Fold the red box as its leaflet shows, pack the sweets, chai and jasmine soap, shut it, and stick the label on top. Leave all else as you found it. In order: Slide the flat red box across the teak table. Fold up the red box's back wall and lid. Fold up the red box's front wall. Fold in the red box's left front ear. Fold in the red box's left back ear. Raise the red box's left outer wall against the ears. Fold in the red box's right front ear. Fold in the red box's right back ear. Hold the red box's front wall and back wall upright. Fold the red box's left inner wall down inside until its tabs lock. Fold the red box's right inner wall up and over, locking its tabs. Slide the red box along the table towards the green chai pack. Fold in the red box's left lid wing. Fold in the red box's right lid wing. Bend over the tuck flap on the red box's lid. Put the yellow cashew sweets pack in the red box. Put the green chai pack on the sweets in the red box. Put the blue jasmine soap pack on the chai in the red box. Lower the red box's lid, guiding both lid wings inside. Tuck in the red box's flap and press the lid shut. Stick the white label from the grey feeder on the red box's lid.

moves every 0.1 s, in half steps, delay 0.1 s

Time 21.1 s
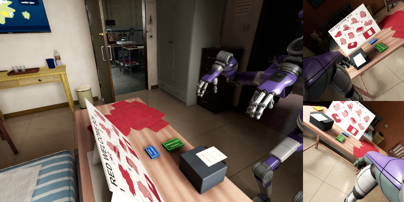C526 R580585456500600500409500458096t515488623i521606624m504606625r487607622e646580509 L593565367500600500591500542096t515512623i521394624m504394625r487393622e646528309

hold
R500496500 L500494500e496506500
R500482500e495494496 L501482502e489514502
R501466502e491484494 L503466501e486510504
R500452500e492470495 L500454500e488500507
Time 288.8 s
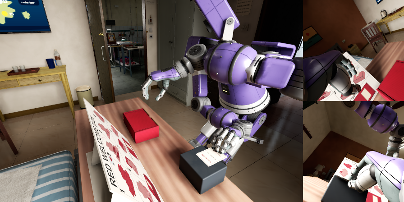C526 R558601354432544441460411481000t515538624i521550625m504553626r487553622e571604457 L495558386467594501594533499028t515475624i521432625m504432625r488431622e585525328

R500502500
R500492500
R501478502501498497500
R503462505503498493500
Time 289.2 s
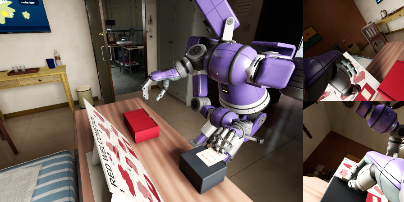C526 R558600354432544441459411480000t515539624i521550625m504552626r487552621e571604457 L495558386467594501594533499028t515475624i521432625m504432625r488431622e585525328

R506450513504500491500
R496448524504502491500t500508497m500496498
R478458533502502492500t500506498i499494498e472506515
R456468546e440508525
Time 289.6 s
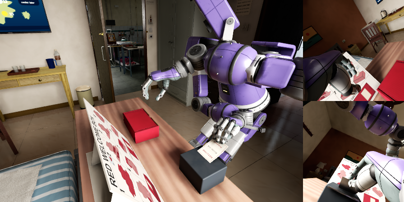C526 R558591358435550442454414478000t515540623i521550625m504551626r488551621e572605459 L495558386467594501594533499028t515475624i521432625m504432625r488431622e585525328

R437476558497500499500e439512545
R426484567496502500500t500508498e454516566
R421488570t501509497i499493497
R420492572497504502500t501511496i499492497
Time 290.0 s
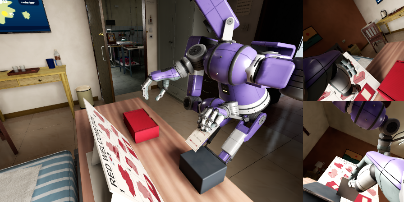C526 R545586370436550442452414480000t515539624i521550625m504551625r488551621e561608468 L495558386467594501594533499028t515475624i521432625m504432625r488431622e585525328

R416494574t501509497i500493497 L498504501499502498500
R420496572496502500500t501510496i500492496e443496578 L485516510497514495500
R418498573494502501500t501509497i500493497e440488582 L472532520495526489500
R417500571t500507498i499494498m500497499e446482583 L464540525493532485500
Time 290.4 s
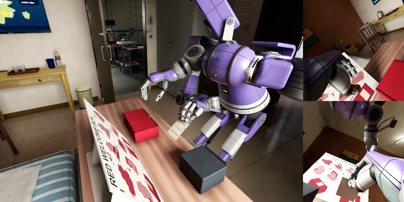C526 R528585385435548441453414483000t516540623i521550625m504551626r488551621e551608484 L493560387469595502595531492028t515475624i521432625m504432625r488431622e584525329

R418500573497504502500e452476585 L465538527493534485500
R420500572497504502500e454470585 L465538527493534485500
R421502570496502500500m500497498e459464585 L464538525495534484500
R418504573496502500500e463460587 L462540526495534484500
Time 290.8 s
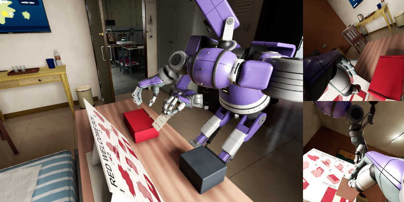C526 R511585400433545441454413486000t515539624i521550625m504551626r488551621e540603502 L486568393481598503593519468028t515475624i521432625m504432625r488431622e576525332

R418506573497504502500e469454586 L465540527493534485500
R416506574497504502500e474448582 L465540527493534485500
R416506574497504502500e479446579 L463540528494534487500
R418508573496502500500e482446573 L463540528494534487500
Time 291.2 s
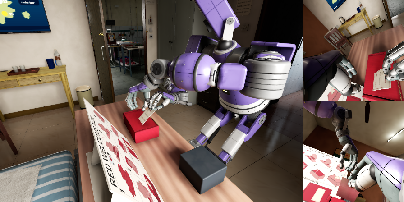C526 R494586415432543441454412489000t515540624i521550625m504551626r488551621e533594520 L479577398492600502584507446028t515475624i521432625m504432625r488431622e565527339

R425508566496502500500e487450562 L468536527494532487500
R450504545 L480524517496522490500
L493510507
R500500500
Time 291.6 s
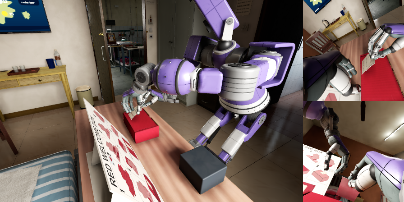C526 R481587427431541441454412491000t515540624i521550625m504551626r488551621e530584532 L474583403501600500573499431028t515475624i521432625m504432625r488431622e554532348

hold
hold
hold
R504512502504496502500
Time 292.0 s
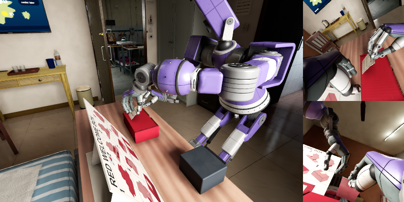C526 R481587427431541441454412491000t515540624i521550625m504551626r488551621e530584532 L474583403500600500573500431028t515475624i521432625m504432625r488431622e554532348

R507524503508494505500
R508532505507494503500
R507530503
R509530504
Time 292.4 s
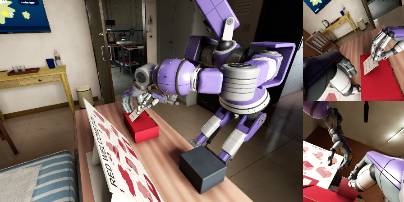C526 R483592427432542440456411487000t515540624i521550625m504551626r488551621e531583534 L474583403500600500573500431028t515475624i521432625m504432625r488431622e554532348

R512528504
R512530504
R509528504
R504518502
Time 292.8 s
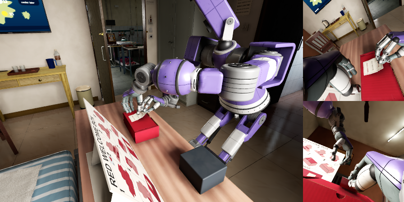C526 R485598428432542440456411487000t515540624i521550625m504551626r488551621e534585534 L474583403500600500573500431028t515475624i521432625m504432625r488431622e554532348

hold
hold
hold
hold
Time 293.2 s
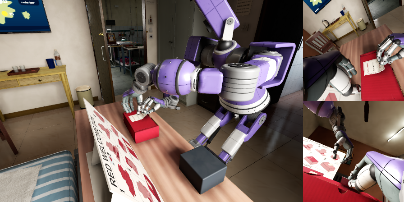C526 R485599428432542440456411487000t515540624i521550625m504551626r488551621e534586534 L474583403500600500573500431028t515475624i521432625m504432625r488431622e554532348

L493522535500508500500
L486544572497518499500
L484556591497522499500
R500500500 L484554581499518498500
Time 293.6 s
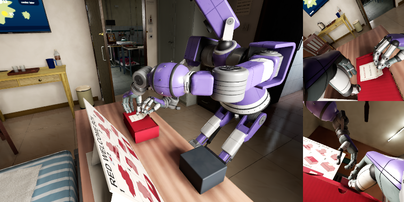C526 R485599428432542440456411487000t515539624i521550625m504551626r488551621e534586534 L472588412501600499567499426028t515475624i521432625m504432625r488431622e550535353

L493556556500514500500e473528543
Rt499507497m500498499 L498552534500508500500
L501540516
Ri499493497 L500524504
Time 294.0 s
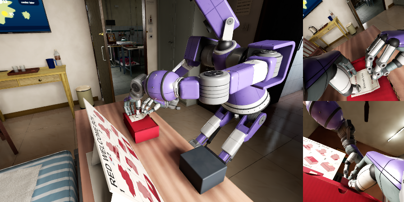C526 R485599428432542440456411487000t515539624i521550625m504551626r488551621e534586534 L471599423501600499560498420028t515475624i521432625m504432625r488431622e544541362

L500514500
L500514500
hold
Rt500509497
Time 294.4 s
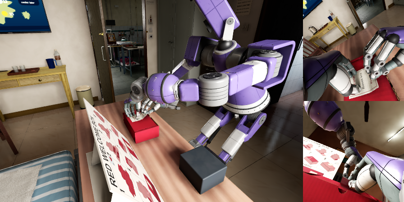C526 R485599428432542440456411487000t514539623i520550625m504551626r488551621e534586534 L471601423501600499561499420028t515476624i521433625m504433625r488431622e544543363

Rt501511497i500493497m501497499 Lt499499500i500498501
Rt501512496i500492497 Lm500498501
Lt499498500i500497501
Rt501513496
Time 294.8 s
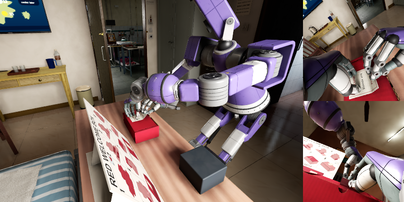C526 R485600428432543440456411486000t515539624i521550625m504551626r488552621e534586534 L471601423501600499561499420027t515475624i521434625m504433625r488431622e544543363

Rt501509497i499493497 Li500496501m500497502
Rt500503499i500498499m500499500
Rt500499500i500501500m500501500r500501500
Rt500499500i500502500m500502500r500502500 Li500495501m500496502
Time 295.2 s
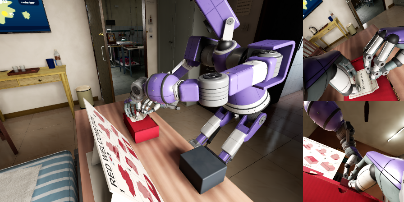C526 R485600428432543440456411487000t514538624i521550625m504551626r488552621e534586534 L471601423500600499560499420026t515475625i521433625m504433625r488431622e544543363

Rt500498500i500502500m500503500r500503500
Rt501498500i500503500m500503500r500503500
Rt501495500i500507500m500507500r500507500 Li500495501
Rt501493499i500509500m500508499r500507500 Li500494501m499495502
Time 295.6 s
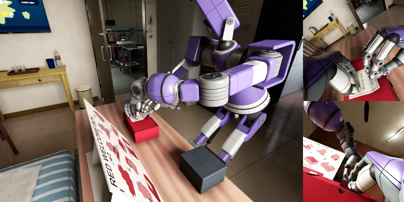C526 R485599428432542440456411487004t514535624i521553625m504554626r488555621e534586534 L471601423500600499560499420026t515474625i521433625m504433625r488431622e544543363

Rt502493500 Lt500501500
Rt502495500r500502501
hold
Rt502495500 Lm500495502
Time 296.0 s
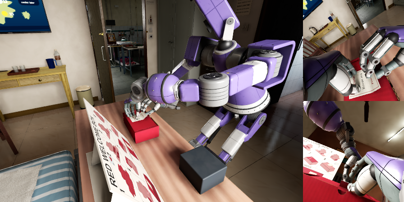C526 R485599428432542440456411487016t514530624i521561625m504562625r488561622e534586534 L471601423500600499560499420028t515475625i521432625m504432625r488431622e544543362

hold
Rt502495501 Li500495500
hold
hold
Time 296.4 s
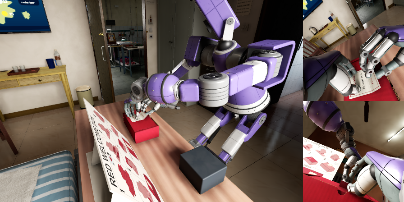C526 R485599428432542440457411487016t515530623i521561625m504562625r488561622e534586534 L471601423500600499560499420029t515475625i521430625m504432625r488431622e544543362

R503502501t502495501 Li500499500
R504500502
R507496503e495494503 Li501501501
R509496504t501498501
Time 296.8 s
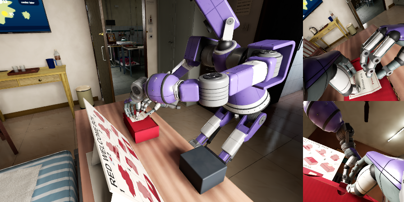C526 R486598428432542440456411486019t516527624i521561625m504562625r488561622e534585534 L471601423500600499561499420030t515475625i521428625m504432625r488431622e544543363

R510494505 Li500502500
R517496508t499504500 Li500502500
R527496514t498507499 Li500503500
R532496518
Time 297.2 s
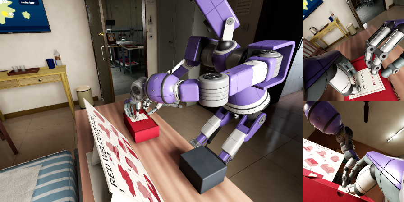C526 R489597430432542440456411487019t516527625i521561625m504562625r488561622e534584536 L471601423500600499561500420030t515475625i521429626m504432625r488431622e544543362

R530494521 Li500504500
R524492523 Li500504499m500496502
R514496515 Li500504499
R504498507 Li500505499
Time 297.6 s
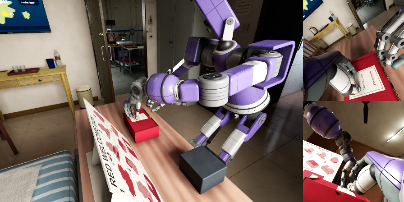C526 R495596434432543440456411486014t515532624i521561625m504562625r488561622e537582540 L471601424500600500561500420029t515475625i521431626m504431625r488431622e544543363

Li500501500
Li500499500
R499500503t500496500i500504500m500504500r500504500 L502510496i500498500
R498492523t500491500i500509500m500509500r500510500 L502496496m501496502
R497484544t500486500i500514500m500514500r500514500 L505484497
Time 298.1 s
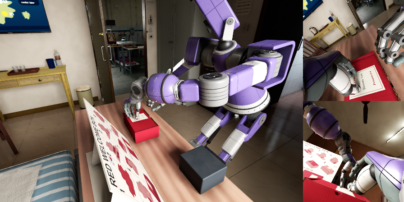C526 R495596435432542440456411487016t515531624i521562625m504563625r488562622e537582541 L471601423500600499561500420028t515475625i521432625m504431625r488431622e544543362

R496480557t500484500i500517500m500516500r500515500 L511480503
R496480557501500502500t500486500i500514500m500514500r500513500 L522486510m500503499
R496480557r500509500 L532496513m499504498
R497478559 L536504515
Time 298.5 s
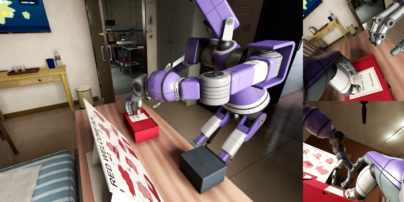C526 R495592445432543440456411486052t515514624i522581625m504581625r488580622e537571549 L473598424501600499561498420030t515475625i521432625m505428627r488431622e545541361

R497480556 L524510511e505496492
R495482553 L509516504e500502500
R497488533 L500520500e499506503
R499496513 L500522500
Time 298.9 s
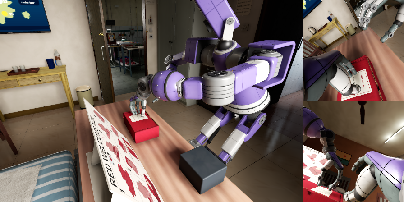C526 R494588457432542440457411486060t515510624i522584625m504585625r488585622e537556556 L478600426501600498561498420028t515475625i521432625m504431625r488431622e546540359

L500514500
hold
hold
L501508497t501499500
L501494497i500499501
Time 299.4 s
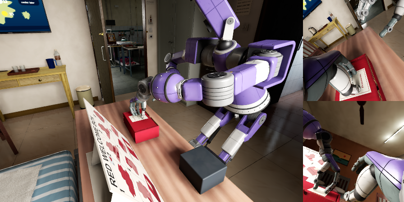C526 R494587459432542440457411486060t515509624i522584625m504585625r488585622e537554557 L478602426500600499561499420028t515475625i521432625m504433625r488431622e546541359

L502480499
L507476503
L513484506
L520496509
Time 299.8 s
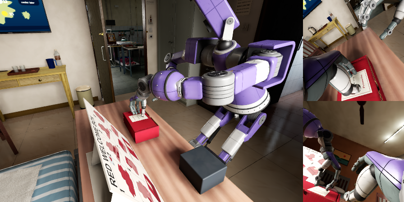C526 R494587459432542440457411486060t515509624i522584625m504585625r488585622e537554557 L479599426501600499561498421028t515474625i521431626m504432625r488431622e546540358

L520504509
L513512506
L506516501
L502520499
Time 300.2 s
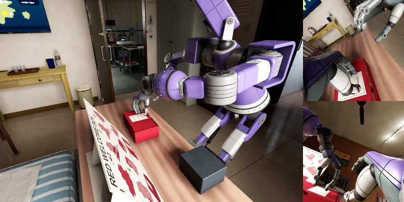C526 R494587459432542440457411486060t515509624i522584625m504585625r488585622e537554557 L482599428501600499561498420028t515474625i521431626m504432625r488431622e547539357

L500522500
L500516500
R500500500 Li500499500
hold
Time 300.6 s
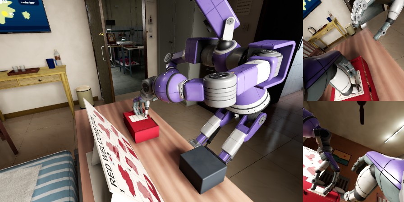C526 R494587459432542440457411486060t515509624i522584625m504585625r488585622e537554557 L482602428500600499561499420027t515474625i521433625m504432625r488431622e547541357

hold
hold
L501490497t500505500i500492500m500493501r500495500e499484498
L502470496t500509500i500487500m501487501r500491500
L503444489500496500500
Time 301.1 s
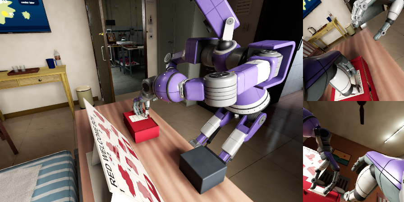C526 R494587459432542440457411486060t515509624i522584625m504585625r488585622e537554557 L482601428501600499561499420034t515477625i521428625m504428625r488429622e547540357

L508434476500492500500i500497500m500496500
L515438455501490502500m499501500
L518446442501488502500i500502500
L521452435500488500500e542468455
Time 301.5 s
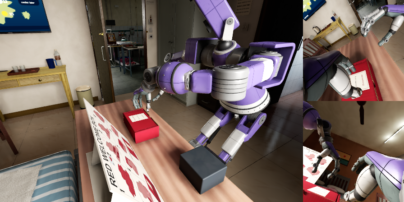C526 R494587459432542440457411486060t515509624i522584625m504585625r488585622e537554557 L484588421500600499565500424046t515483625i521422625m504422626r488423622e551534352

L521454440500490500500e541470460
L515468460
L506490487502498499500
hold
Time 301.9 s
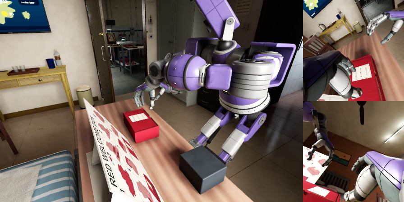C526 R494587458432542440457411486060t515509624i522584625m504585625r488585622e537554557 L488580411500600500569500428046t515483625i521423625m504422626r488423622e559528344

L498502501
hold
hold
L500500500
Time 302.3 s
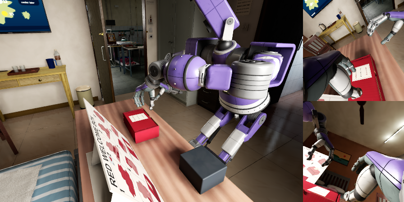C526 R494587459432542440457411486060t515509624i522584625m504585625r488585622e537554557 L488580411500600500570500428046t515483625i521423625m504422626r488423622e559529344

hold
hold
hold
hold
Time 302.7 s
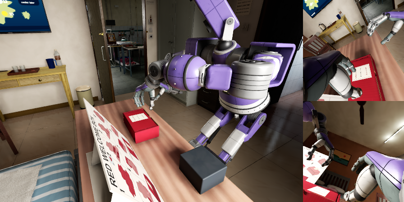C526 R494587459432542440457411486060t515509624i522584625m504585625r488585622e537554557 L488580411500600500570500428046t515483625i521423625m504422626r488423622e559529344

done
